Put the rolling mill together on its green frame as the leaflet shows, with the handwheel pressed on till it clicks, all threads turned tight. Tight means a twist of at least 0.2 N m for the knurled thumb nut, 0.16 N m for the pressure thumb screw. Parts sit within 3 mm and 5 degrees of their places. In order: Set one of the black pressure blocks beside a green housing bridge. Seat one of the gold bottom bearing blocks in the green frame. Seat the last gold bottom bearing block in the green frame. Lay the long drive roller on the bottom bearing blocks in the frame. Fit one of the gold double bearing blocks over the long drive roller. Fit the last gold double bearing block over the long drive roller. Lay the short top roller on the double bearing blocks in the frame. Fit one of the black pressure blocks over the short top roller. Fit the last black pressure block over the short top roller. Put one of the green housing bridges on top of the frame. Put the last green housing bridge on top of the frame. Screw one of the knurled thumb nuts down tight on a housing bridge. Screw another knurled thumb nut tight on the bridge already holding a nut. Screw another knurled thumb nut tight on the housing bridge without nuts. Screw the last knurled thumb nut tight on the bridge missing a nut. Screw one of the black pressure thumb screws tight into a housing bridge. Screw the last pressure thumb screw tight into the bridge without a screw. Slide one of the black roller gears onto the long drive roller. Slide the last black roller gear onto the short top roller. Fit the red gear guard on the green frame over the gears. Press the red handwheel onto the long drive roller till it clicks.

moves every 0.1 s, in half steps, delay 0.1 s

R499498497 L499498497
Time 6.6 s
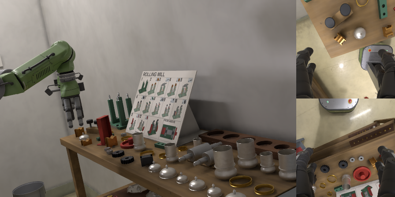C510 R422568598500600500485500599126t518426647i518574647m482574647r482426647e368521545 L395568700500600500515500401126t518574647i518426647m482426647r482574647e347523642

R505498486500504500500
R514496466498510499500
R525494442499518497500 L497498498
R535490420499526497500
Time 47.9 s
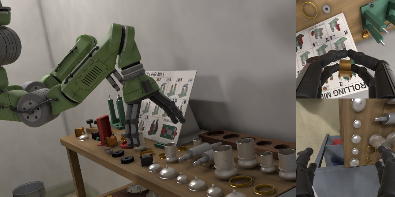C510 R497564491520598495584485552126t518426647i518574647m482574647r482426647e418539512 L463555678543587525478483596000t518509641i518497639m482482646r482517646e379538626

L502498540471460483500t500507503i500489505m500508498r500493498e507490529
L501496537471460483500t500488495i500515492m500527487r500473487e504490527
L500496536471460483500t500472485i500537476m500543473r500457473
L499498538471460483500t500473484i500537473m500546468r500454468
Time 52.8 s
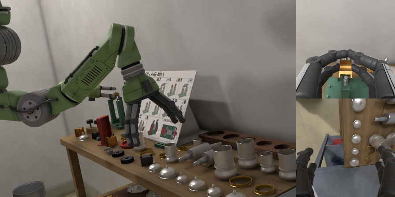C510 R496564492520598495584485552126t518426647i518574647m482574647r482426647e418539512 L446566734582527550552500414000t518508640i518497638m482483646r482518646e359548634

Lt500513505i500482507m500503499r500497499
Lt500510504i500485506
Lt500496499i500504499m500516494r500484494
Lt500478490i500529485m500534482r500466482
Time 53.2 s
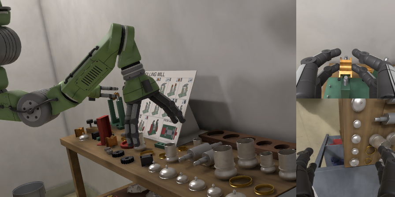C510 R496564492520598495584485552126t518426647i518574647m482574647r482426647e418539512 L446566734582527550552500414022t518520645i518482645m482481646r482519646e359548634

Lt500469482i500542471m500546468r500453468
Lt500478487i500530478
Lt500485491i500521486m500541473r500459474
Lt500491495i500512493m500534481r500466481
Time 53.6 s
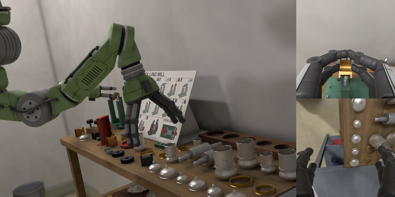C510 R497564492520598495584485552126t518426647i518574647m482574647r482426647e418539512 L446566734582527550552500414000t518507640i518498638m482483646r482517645e359548634

Lt500498499i500504498m500526488r500474488
Lt500504502i500495503m500517494r500483494
Lt500511504i500486506m500507498r500493498
Lt500512504i500484506m500503499r500497499
Lt500500499i500500499m500516494r500484494
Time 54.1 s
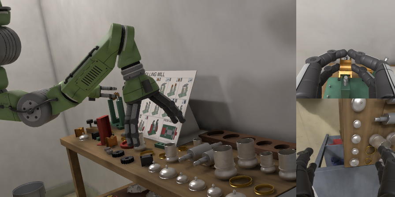C510 R496564492520598495584485552126t518426647i518574647m482574647r482426647e418539512 L446566734582527550552500414004t518512642i518492641m482482646r482518646e359548634

Lt500481491i500525486m500534482r500466482
Lt500470483i500540472m500547468r500453468
Lt500478487i500530479m500546468r500454468
Lt500485491i500520487m500542473r500459473
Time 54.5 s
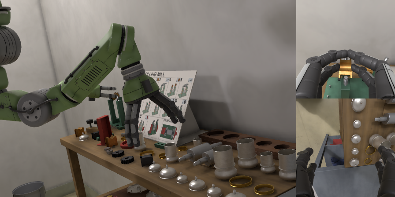C510 R496564492520598495584485552126t518426647i518574647m482574647r482426647e418539512 L446566734582527550552500414000t518508640i518498638m482483646r482517646e359548634

Lt500491496i500512494m500534481r500466482
Lt500498499i500503499m500526488r500474488
Lt500504502i500495503m500517493r500483494
Lt500511504i500486506m500507498r500493498
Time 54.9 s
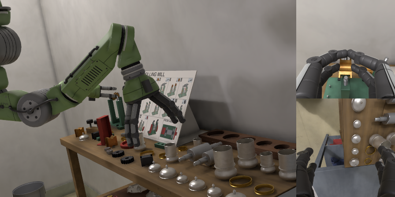C510 R496564492520598495584485552126t518426647i518574647m482574647r482426647e418539512 L446566734582527550552500414000t518509641i518497639m482483646r482518646e359548634

Lt500512504i500483506m500503499r500497499
Lt500498499i500501499m500518493r500483493
Lt500480490i500526485m500536480r500465480
Lt500470482i500540472m500547467r500454467
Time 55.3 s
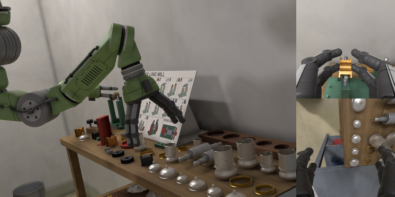C510 R496564492520598495584485552126t518426647i518574647m482574647r482426647e418539512 L446566734582527550552500414010t518515643i518488642m482482646r482518646e359548634

Lt500479488i500529480m500546468r500454469
Lt500486492i500519488m500541474r500459475
Lt500492496i500511494m500533482r500467482
Lt500499499i500503499m500525488r500475489
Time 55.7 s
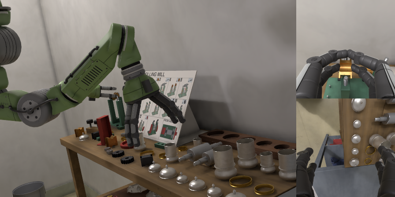C510 R497564492520598495584485552126t518426647i518574647m482574647r482426647e418539512 L446566734582527550552500414000t518508640i518498638m482483646r482518645e359548634

Lt500505502i500494503m500516494r500484494
Lt500511504i500485506m500506498r500494498
Lt500512504i500483506m500503499r500497499
Lt500498499i500502499m500518493r500482493
Lt500479490i500527485m500535480r500465481
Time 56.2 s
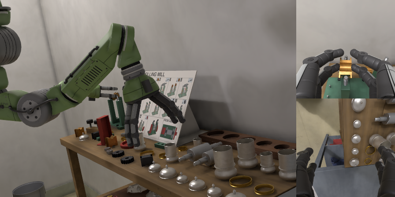C510 R496564492520598495584485552126t518426647i518574647m482574647r482426647e418539512 L446566734582527550552500414017t518518644i518486644m482482646r482519646e359548634

Lt500469483i500540473m500546468r500454469
Lt500479488i500529480
Lt500484491i500521486m500543473r500457473
Lt500491494i500514492m500536480r500465480
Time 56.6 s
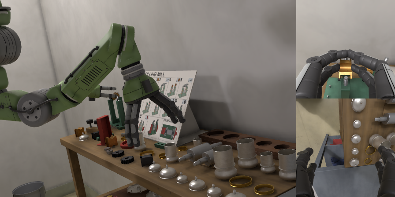C510 R497564492520598495584485552126t518426647i518574647m482574647r482426647e418539512 L446566734582527550552500414000t518507640i518498638m482483645r482517645e359548634

Lt500497498i500505497m500528487r500473487
Lt500503501i500497502m500519493r500481493
Lt500510504i500488506m500509498r500491498
Lt500513505i500483507m500503499r500497500
Lt500504502i500494502m500512496r500488496
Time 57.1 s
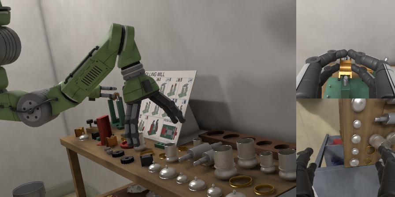C510 R496564492520598495584485552126t518426647i518574647m482574647r482426647e418539512 L446566734582527550552500414002t518512642i518494641m482482646r482518646e359548634

Lt500484493i500520489m500531484r500469484
Lt500470483i500538473m500545469r500455469
Lt500475485i500533476m500546468r500454468
Lt500484490i500521486m500543472r500457472
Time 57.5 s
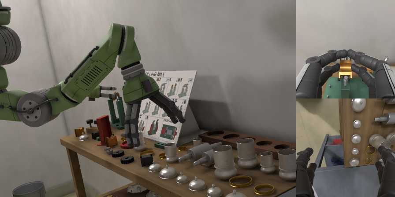C510 R496564492520598495584485552126t518426647i518574647m482574647r482426647e418539512 L446566734582527550552500414000t518508640i518498638m482483646r482518646e359548634

Lt500490495i500513493m500536480r500464480
Lt500497499i500505499m500528487r500472487
Lt500503502i500496503m500519493r500481493
Lt500510503i500488505m500509497r500491497
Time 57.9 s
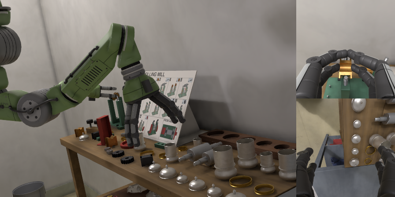C510 R496564492520598495584485552126t518426647i518574647m482574647r482426647e418539512 L446566734582527550552500414000t518509641i518497639m482483646r482518646e359548634

Lt500513504i500483506m500503499r500497499
Lt500504501i500495502m500512496r500489496
Lt500484493i500520490m500531485r500469485
Lt500470483i500538474m500545469r500455470
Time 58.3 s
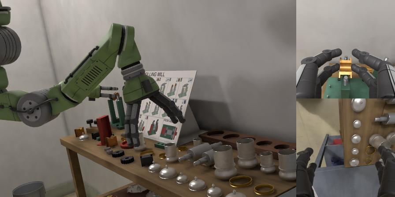C510 R496564492520598495584485552126t518426647i518574647m482574647r482426647e418539512 L446566734582527550552500414015t518518644i518486643m482482646r482519646e359548634

Lt500475485i500533476m500546468r500454468
Lt500484491i500521486m500543472r500457472
Lt500491495i500513493m500535480r500464480
Lt500497499i500505498m500527487r500472487
Lt500503501i500497502m500519492r500481492
Lt500510504i500488506m500509497r500491497
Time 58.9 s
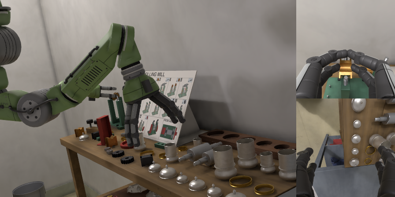C510 R496564492520598495584485552126t518426647i518574647m482574647r482426647e418539512 L446566734582527550552500414000t518509640i518497639m482483646r482518646e359548634

Lt500513504i500483507m500503499r500497499
Lt500501501i500498501m500515494r500484494
Lt500482491i500523486m500534482r500466482
Lt500469482i500539471m500546468r500453468
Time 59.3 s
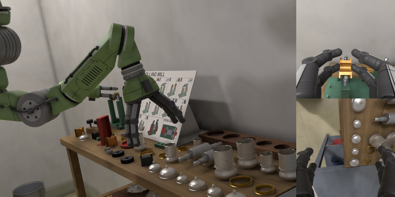C510 R496564492520598495584485552126t518426647i518574647m482574647r482426647e418539512 L446566734582527550552500414012t518516643i518488643m482482646r482518646e359548634

Lt500477487i500530479
Lt500485492i500520488m500541474r500459474
Lt500492496i500512495m500534482r500466482
Lt500498499i500504499m500526488r500474488
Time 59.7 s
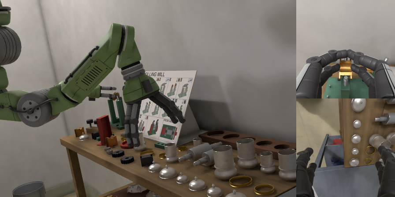C510 R496564492520598495584485552126t518426647i518574647m482574647r482426647e418539512 L446566734582527550552500414000t518508640i518497638m482483645r482517646e359548634

Lt500505502i500495503m500517494r500483494
Lt500511504i500486506m500507498r500493498
Lt500512504i500483506m500503499r500497499
Lt500499500i500499500m500516494r500484494
Lt500481491i500525486m500534482r500466482
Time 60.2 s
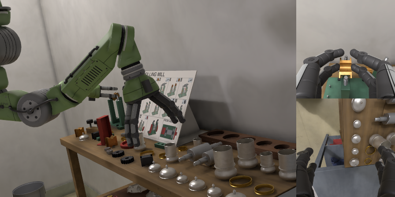C510 R496564492520598495584485552126t518426647i518574647m482574647r482426647e418539512 L446566734582527550552500414016t518518644i518486644m482481646r482519646e359548634

Lt500469483i500540472m500547468r500454468
Lt500478486i500531478m500546468
Lt500485492i500520487m500541474r500459474
Lt500492495i500512493m500534481r500466481
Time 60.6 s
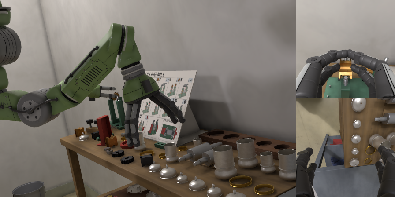C510 R496564492520598495584485552126t518426647i518574647m482574647r482426647e418539512 L446566734582527550552500414000t518507640i518498638m482483646r482517646e359548634

Lt500498499i500504499m500526488r500474488
Lt500505502i500495503m500517494r500483494
Lt500511504i500486506m500507498r500493498
Lt500512504i500483506m500503499r500497499
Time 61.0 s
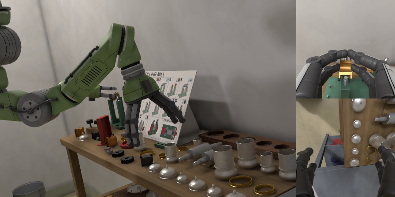C510 R496564492520598495584485552126t518426647i518574647m482574647r482426647e418539512 L446566734582527550552500414000t518510641i518497639m482482646r482518646e359548634

Lt500499500i500499500m500516494r500484494
Lt500481491i500524486m500534482r500466482
Lt500469482i500540472m500547467r500453468
Lt500478487i500530479m500546468
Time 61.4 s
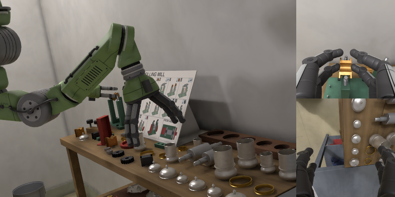C510 R496564492520598495584485552126t518426647i518574647m482574647r482426647e418539512 L446566734582527550552500414002t518511642i518493640m482482646r482518646e359548634

Lt500485491i500520487m500542472r500458473
Lt500491495i500512493m500535480r500465480
Lt500497499i500504499m500527487r500473487
Lt500504502i500496503m500518493r500482493
Lt500510504i500487506m500508497r500492497
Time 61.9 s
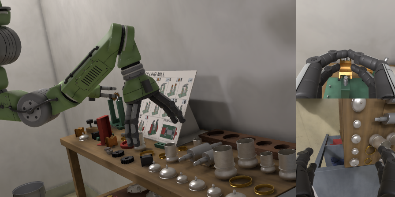C510 R496564492520598495584485552126t518426647i518574647m482574647r482426647e418539512 L446566734582527550552500414000t518508640i518497638m482483646r482518646e359548634

Lt500513504i500483507m500503499r500497499
Lt500502500i500497501m500514495r500486495
Lt500483492i500522488m500532484r500468484
Lt500469483i500540472m500546469r500454469
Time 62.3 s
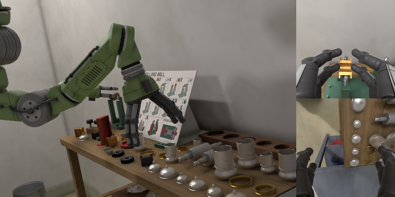C510 R496564492520598495584485552126t518426647i518574647m482574647r482426647e418539512 L446566734582527550552500414019t518519644i518484645m482482646r482519646e359548634

Lt500476486i500532477m500546468r500454468
Lt500485491i500521486m500542472r500458473
Lt500491495i500513493m500535480r500465480
Lt500497498i500504498m500527487r500473487
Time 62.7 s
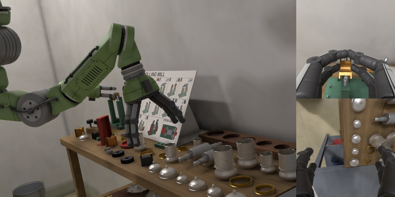C510 R497564492520598495584485552126t518426647i518574647m482574647r482426647e418539512 L446566734582527550552500414000t518508640i518498638m482483646r482517646e359548634

Lt500504502i500496503m500518493r500482493
Lt500510504i500487506m500508498r500492498
Lt500513504i500483506m500503499r500497499
Lt500499500i500501500m500518493r500482493
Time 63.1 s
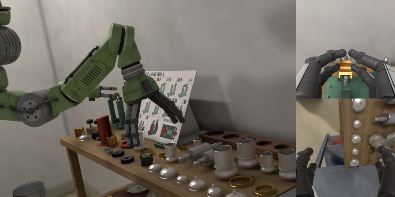C510 R496564492520598495584485552126t518426647i518574647m482574647r482426647e418539512 L446566734582527550552500414009t518515643i518490643m482482647r482519646e359548634

Lt500480490i500525485m500536480r500465480
Lt500469482i500539472m500547467r500454467
Lt500479487i500529479m500546468r500454468
Lt500486492i500519488m500541474r500459475
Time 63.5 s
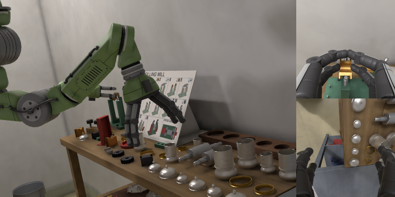C510 R497564492520598495584485552126t518426647i518574647m482574647r482426647e418539512 L446566734582527550552500414000t518507640i518498638m482483646r482517645e359548634

Lt500492496i500511494m500533481r500467482
Lt500499499i500503499m500525488r500475489
Lt500505502i500494503m500516494r500484494
Lt500512504i500485506m500506498r500494498
Lt500512505i500483507m500503499r500497500
